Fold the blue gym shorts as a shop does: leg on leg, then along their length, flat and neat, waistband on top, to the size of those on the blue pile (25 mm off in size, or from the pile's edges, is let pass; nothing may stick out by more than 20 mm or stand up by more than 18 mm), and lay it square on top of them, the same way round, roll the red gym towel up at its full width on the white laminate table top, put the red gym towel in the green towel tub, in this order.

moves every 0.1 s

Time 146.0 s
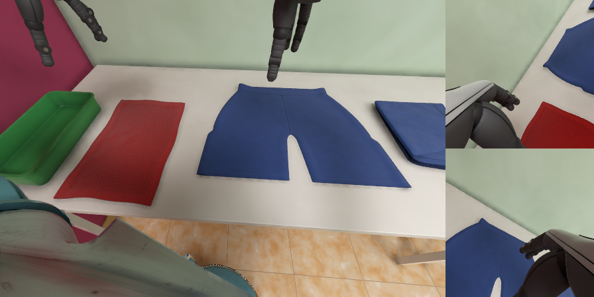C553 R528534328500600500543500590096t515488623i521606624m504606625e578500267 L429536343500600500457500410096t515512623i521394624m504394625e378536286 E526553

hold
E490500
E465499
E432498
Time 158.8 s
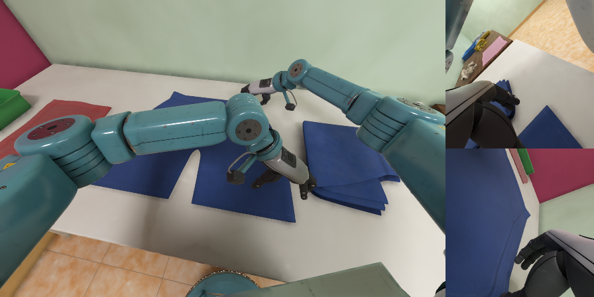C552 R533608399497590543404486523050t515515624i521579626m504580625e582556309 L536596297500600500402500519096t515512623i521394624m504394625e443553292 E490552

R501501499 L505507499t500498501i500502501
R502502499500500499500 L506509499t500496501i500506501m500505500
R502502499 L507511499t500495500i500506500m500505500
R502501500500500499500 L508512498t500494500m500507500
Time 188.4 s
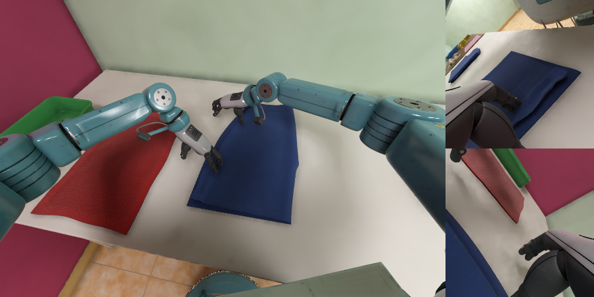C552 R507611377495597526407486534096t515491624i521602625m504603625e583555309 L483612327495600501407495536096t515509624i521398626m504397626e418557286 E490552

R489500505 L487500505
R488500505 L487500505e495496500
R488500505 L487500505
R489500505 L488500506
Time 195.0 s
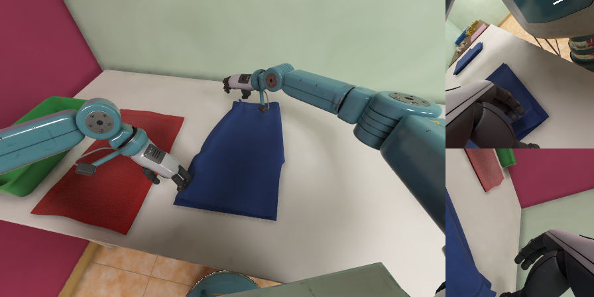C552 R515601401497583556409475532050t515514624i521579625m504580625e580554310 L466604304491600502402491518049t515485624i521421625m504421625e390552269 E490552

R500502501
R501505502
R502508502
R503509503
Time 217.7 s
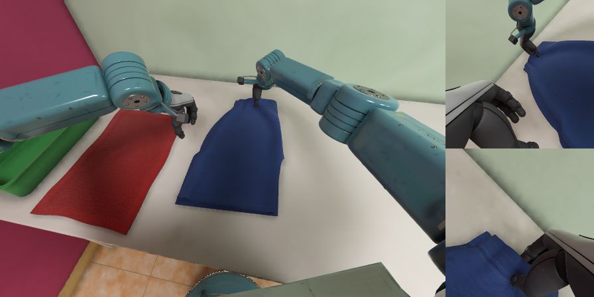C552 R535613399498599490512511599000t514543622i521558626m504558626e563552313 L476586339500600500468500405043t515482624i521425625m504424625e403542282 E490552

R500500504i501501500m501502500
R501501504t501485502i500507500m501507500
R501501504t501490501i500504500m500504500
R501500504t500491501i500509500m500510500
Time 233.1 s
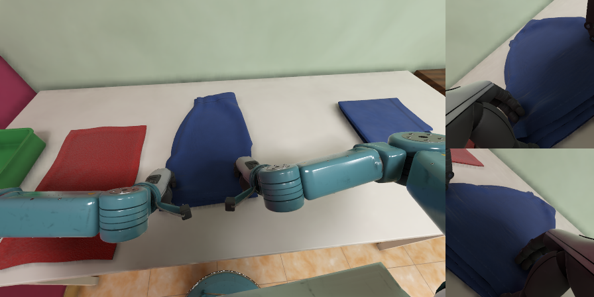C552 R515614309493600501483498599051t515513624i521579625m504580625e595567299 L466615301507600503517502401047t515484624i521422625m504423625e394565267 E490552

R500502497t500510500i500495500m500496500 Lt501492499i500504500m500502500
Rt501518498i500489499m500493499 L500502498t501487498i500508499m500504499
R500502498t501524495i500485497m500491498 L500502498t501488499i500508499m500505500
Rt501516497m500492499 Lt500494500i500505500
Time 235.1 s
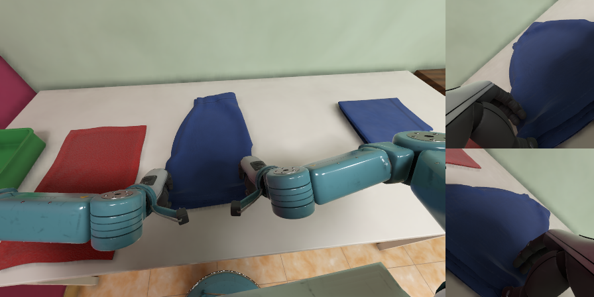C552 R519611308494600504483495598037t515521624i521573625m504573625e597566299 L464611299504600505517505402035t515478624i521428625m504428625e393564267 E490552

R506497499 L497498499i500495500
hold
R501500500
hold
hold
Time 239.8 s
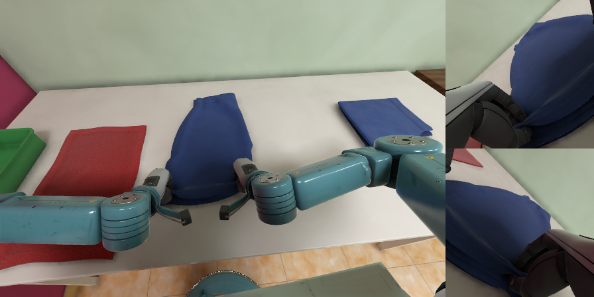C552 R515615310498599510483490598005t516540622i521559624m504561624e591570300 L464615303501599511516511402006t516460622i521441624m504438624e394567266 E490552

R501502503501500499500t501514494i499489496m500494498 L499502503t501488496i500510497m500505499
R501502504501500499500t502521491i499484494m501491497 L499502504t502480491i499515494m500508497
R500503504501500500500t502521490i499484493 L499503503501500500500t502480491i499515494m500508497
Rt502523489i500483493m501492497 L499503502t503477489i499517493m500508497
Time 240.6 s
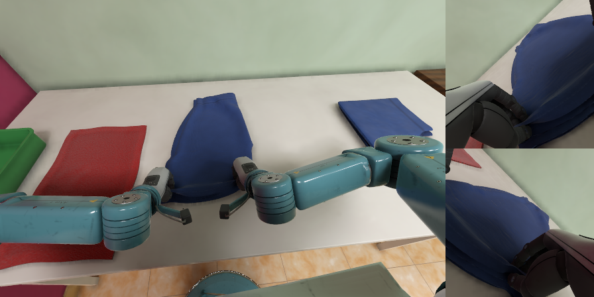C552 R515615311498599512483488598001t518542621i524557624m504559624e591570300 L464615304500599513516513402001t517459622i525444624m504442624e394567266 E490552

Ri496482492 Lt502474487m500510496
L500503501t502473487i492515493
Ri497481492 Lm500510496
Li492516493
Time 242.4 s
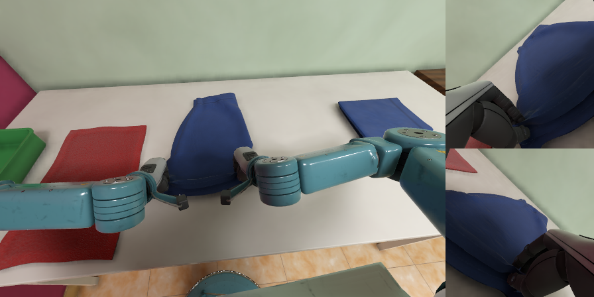C552 R514607314496600508483491598001t518542622i522557625m505558625e592566301 L463608306501600509517508402000t513458622i516443625m503444624e394563268 E490552

R499486508 L499487508
R499488508 L499488508
R498490507 L499490507
R498493506 L499493506
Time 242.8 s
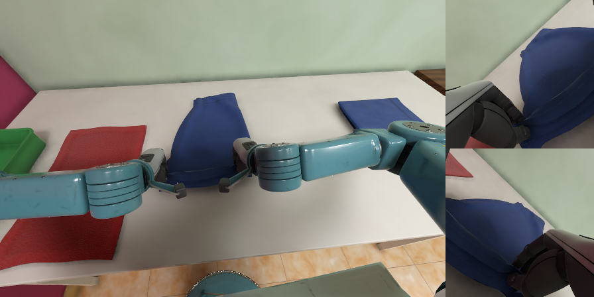C552 R514603317496600508483492598001t518542622i522557625m505558625e592563302 L463603309501600509517508402000t513458622i517443625m503444624e393560269 E490552

R499496504 L499496504
Le499495502
hold
hold
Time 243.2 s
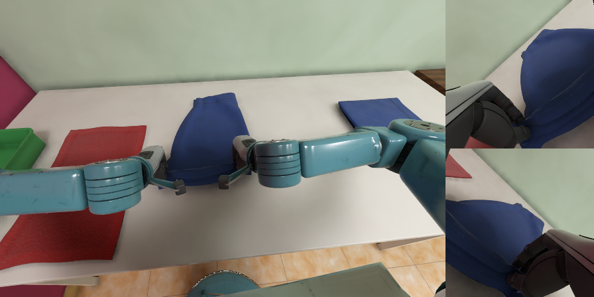C552 R514602318496600508483492598001t518542622i522557625m505558625e592563303 L462602310501600509517508402000t513458622i517443625m503444624e393558270 E490552

R500496502e500495502 L500497502
R499492505501500500500e500492503 L499492505501500500500
R499488509e499491504 L499487509
R498485512502500501500 L498484512502500500500
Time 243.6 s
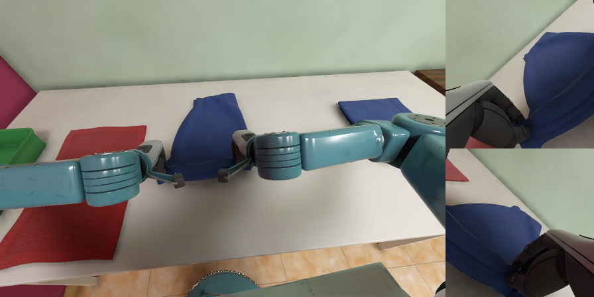C552 R513598321495599509483490598001t518542622i522557625m505558625e592560304 L462598313501599510517510402000t513458622i517443625m503444624e393557270 E490552

R497482515 L498482516502501500500
R497480518502500501500 L497480519502501500500
R497481520502500500500 L497481520502500500500
R497483521502500500500 L497483521502500500500
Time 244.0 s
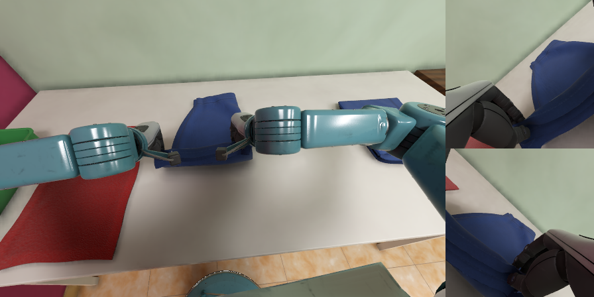C552 R512590329495599512484487598001t518542622i522557625m505558625e591556306 L461590321501599513516512402000t513458622i517443625m503444624e393552272 E490552

R496486522502500501500 L497486522502500500500
R496488523 L496487523
R496488525e497489504 L496489524e502490505
R496489526 L496490526
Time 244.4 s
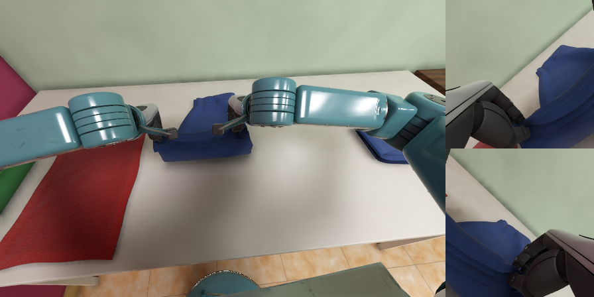C552 R510584339494599513484486598001t518542622i522557625m505558625e590552307 L459585331501599514516514402000t513458622i517443625m503444624e394549274 E490552

R496491527 L496491527
R496494527 L496493527
R496497527500500500500 L495496526500500500500
R495500526499500500500 L495500526499500500500
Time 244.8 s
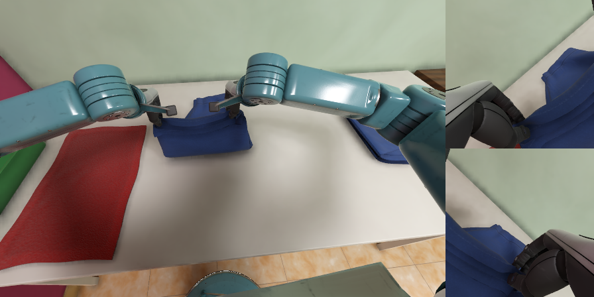C552 R508583350494599512484487598001t518542622i522557625m505558625e588550309 L457583342501599513516513402000t513458622i517443625m503444624e396547276 E490552

R495504526498500500500 L495505526498500500500
R496508527498500499500 L496508526498500499500
R496512527498500499500e489499503 L496511526498500499500e510500507
R496514525497500500500 L496514525497500499500e511500507
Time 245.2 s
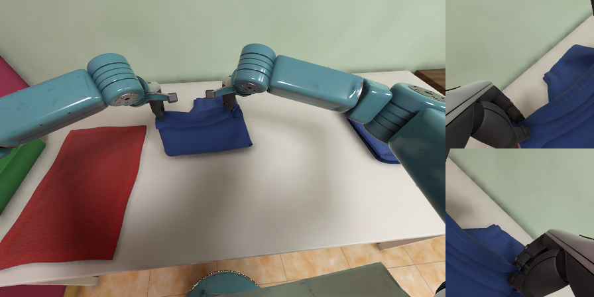C552 R506587362495600508484491598001t518542622i522557625m505558625e583550310 L456587354502600509516509402000t513458622i517443625m503444624e400547279 E490552

R496515524497500500500 L496515524497500500500
R496516524497500500500 L496517523497500500500
R497516523498500500500 L496517522498500499500
R497517521498500500500 L497517521498500499500
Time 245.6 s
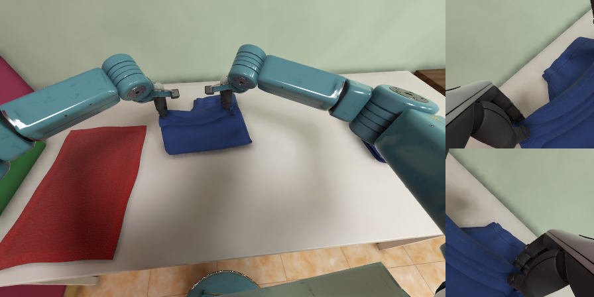C552 R505593371495600504483495599001t518542622i522557625m505558625e577552311 L454594363503600505517504401000t513458622i517443625m503444624e406549282 E490552

R497518519497500499500 L497517519497500500500
R497520519497500499500 L497519518497500500500
R497521518497500500500 L497521518497500499500
R497522517497500500500 L497522517497500499500
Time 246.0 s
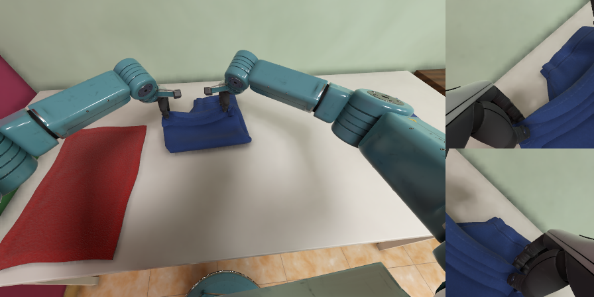C552 R503602379496600499483501599001t518542622i522557625m505558625e570554312 L453602371504600499516499401000t513458622i517443625m503444624e413551285 E490552

R497520515497500499500 L498521515497500499500
R498519512497500499500 L498519512498500500500
R499515508 L499515508499500500500
R499511506 L499511506499500500500
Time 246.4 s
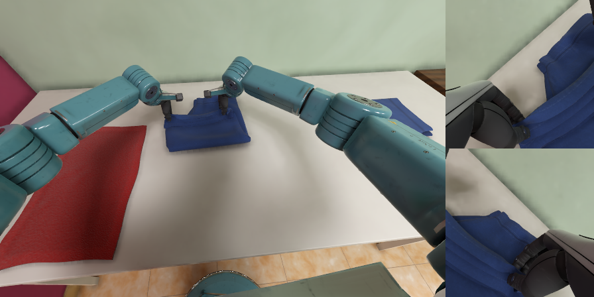C552 R503610384498600495483505598001t518542622i522557625m505557625e562556312 L452610375504600496516495401000t513458622i517443625m503444624e420554288 E490552

hold
hold
R500500500
hold
L500501501
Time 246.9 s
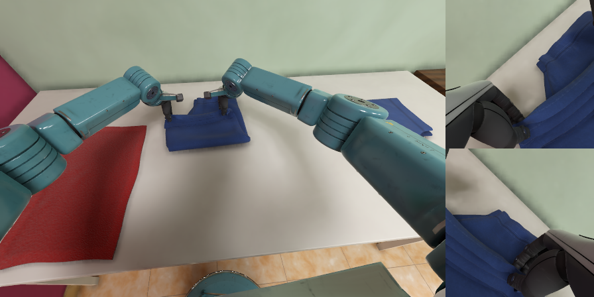C552 R503610384497600495483504599001t518542622i522557625m505557625e561556312 L452611376504600496516495401000t513458622i517443625m503444624e422554288 E490552

R499501502 L499502503
R499502504 L499504504501500500500
R498502505 L499504504
R499502504t501524489i498481492m500490496 L499503503
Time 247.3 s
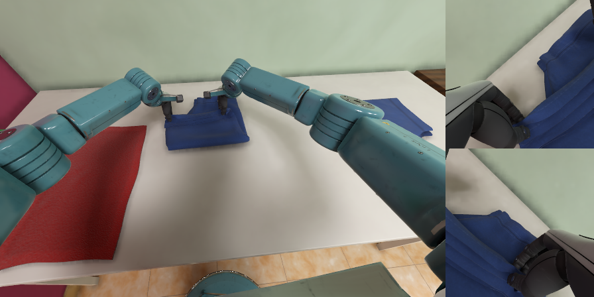C552 R502611386497600495483504598001t518542622i522557625m505557625e559556312 L451612377504600496516496401000t513458622i517443625m503444624e423555288 E490552

R500501502502500501500t500517493i498486494m500493497 L500501502502500501500t504480491i503517493m501507497
R500500501503500501500t499514495i497488496m500494498 L500500500504500501500t503496498i503507497m501501499
R500499500504500501500t498509497i496492497m500496498 L500499500504500501500t501507501i503498500m501497500
R499498500504500501500t498500500i499498499m500500499 L499499500504500500500t501508502i502497501m500497501
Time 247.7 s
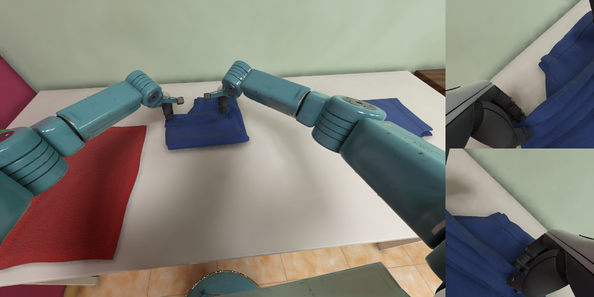C552 R502611386496600500483500599002t517541623i521558625m504557625e561557312 L451612378503600501516501401005t515462623i520443625m504442625e422555288 E490552

R500498500504500501500t498490501i500505500m500506500 L500498499504500500500t500512502i502492501m500493501
R500498500504500500500t498492501i500502500m500503500 L500498499504500501500t500507501i501495500m500496500e492498498
R500497500504500500500t499487501i500508500m500507500e507498501 L500497500504500501500t500507500i500494500m500494500
R500497500504500501500t499495501i500503500m500502500 L500497500504500501500t500501500i500498500m500499500
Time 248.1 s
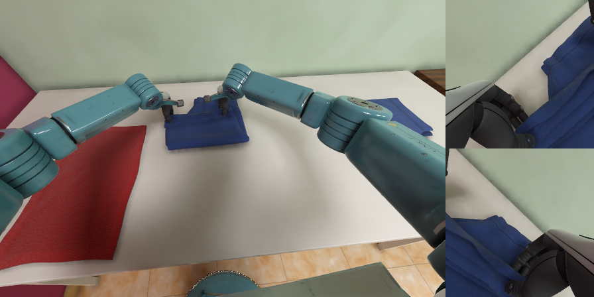C552 R502609386495600506483494598018t515530624i521563625m504563625e563557312 L451610378502600507516507402021t515472624i521436625m504435625e418555287 E490552

R500496500504500501500t500493500i500507500m500507500 L501497499504500500500t500505500i500494500m500494500
R500496500504500501500t500498500i500502500m500502500 L500497499504500500500t500502500i500498500m500498500
R501496500503500501500t500493500i500507500m500507500 L500497500503500501500t500506500i500493500m500493500
R500497499504500500500t500498500i500502500m500502500 L500497500503500501500t500502500i500498500m500498500
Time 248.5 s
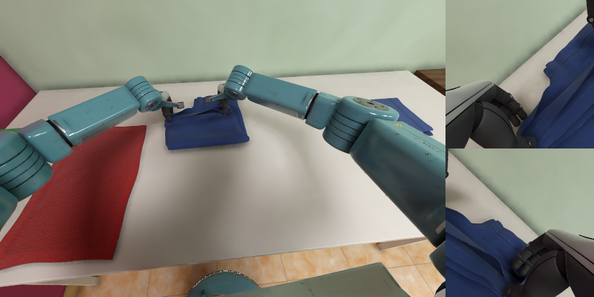C552 R502608387494599511483488598030t515524624i521569625m504569625e566557312 L451609378501599513516512402031t515476624i521430625m504430625e416556286 E490552

R500497499505500500500t500493500i500507500m500507500 L500497499505500501500t500507500i500494500m500493500
R500497498505500501500t500498500i500502500m500502500 L500497498505500501500t500502500i500499500m500498500
R501496497505500501500t500493500i500507500m500507500 L501496497505500501500t500507500i500494500m500494500
R501495497505500501500t500498500i500502500m500502500 L502495497506500501500t500502500i500498500m500499500
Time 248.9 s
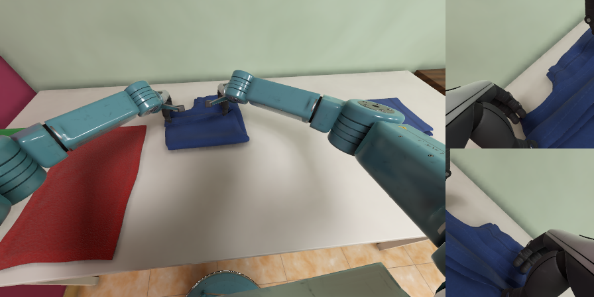C552 R502606386493598518484481597038t515521624i521573625m504573625e569558311 L452608377500598519516519403038t515480624i521427625m504426625e414556284 E490552

R501495496506500501500t500493500i500507500m500507500 L502496496506500501500t500507500i500493500m500494500
R501495496506500501500t500498500i500502500m500502500 L502496495505500501500t500502500i500498500m500498500
R501496495505500501500t501493500i500507500m500506500 L502496495505500501500t501506500i500494500m500493500
R501497495505500501500t501498500i500502500m500501500 L501497495506500501500t501502500i500499500m500498500
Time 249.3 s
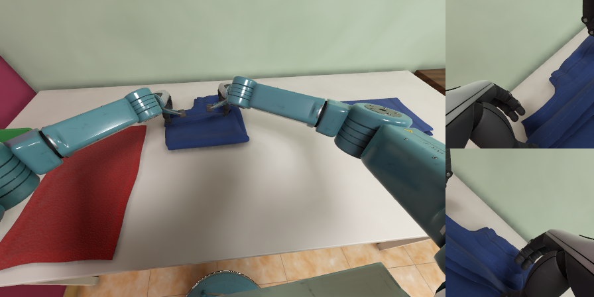C552 R502604384492596527484472595051t515514624i521580625m504580625e573560310 L452605375498596528516528405051t515486624i521420625m504420625e411558282 E490552

R500498494506500501500t500493500i500506500m500506500 L502498495506500501500t500507500i500494500m500494500
R501499494506500501500t500493500i500507500m500507500 L502499494505500500500t500507500i500493500m500493500
R502502494505501501500i500506500 L501501493504500500500m500494500
R501504493504500500500 L501504493504500501500
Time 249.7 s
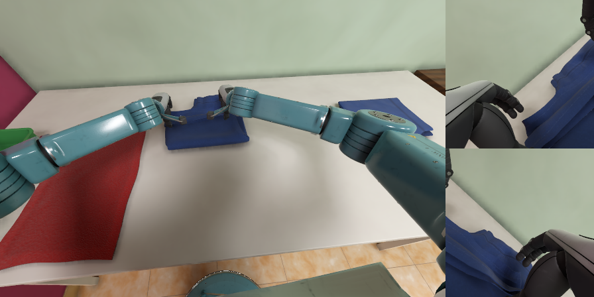C552 R503604382490593534485464592064t515507624i521587625m504587625e576562308 L453605373498594535516535408064t515492624i521414626m504413625e408560280 E490552

R500506492503500500500 L502507493504500501500e497504496
R501507493503500501500 L501508493504500500500t500501500
R501506496503500501500 L501507495503500500500
R501505498503500500500 L500506498502500501500
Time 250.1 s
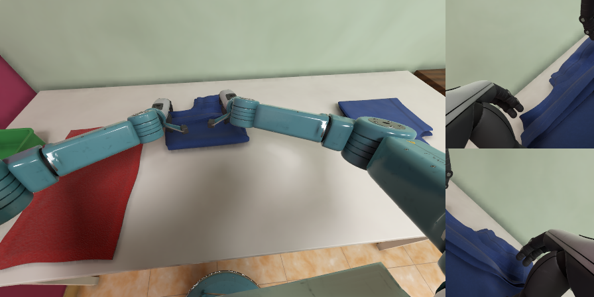C552 R503607380490592539485460591065t515507624i521587625m504587625e578565307 L453608371497592540515540410066t515494624i521413625m504413625e407563278 E490552

R499504502502500500500 L500503503502500501500
R499503505 L499502505
R498502507e497497502 L499502507
R499501507501500500500e497496503 L499501507501500500500
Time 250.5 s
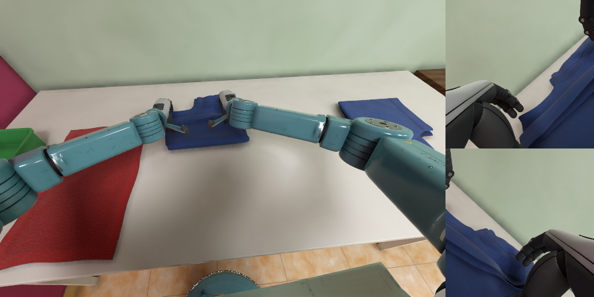C552 R503608382490591540485459590065t515507624i521587625m504587625e577566307 L453609373496591542515542410066t515494624i521413625m504413625e408564278 E490552

R499500508 L499500508
R499500509 L499500509
R498500509 L499500510
R498500510 L498500510
